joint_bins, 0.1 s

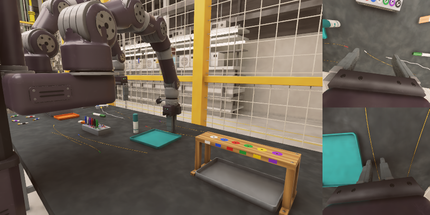R joints -14 66 15 67 0 32 95, 526 -77 21, -1 0 -100, 99 16 -1, 25. L joints 8 32 22 97 0 29 -8, 455 244 158, 0 0 -100, 0 100 0, 94. Torso joints 778. Base. Camera -174 -625 295, 74 65 -19, 66 -75 -1

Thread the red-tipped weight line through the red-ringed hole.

128 129 128 128 128 127 128 67 128 128 128 128 128 128 128 255 128 128 128 128
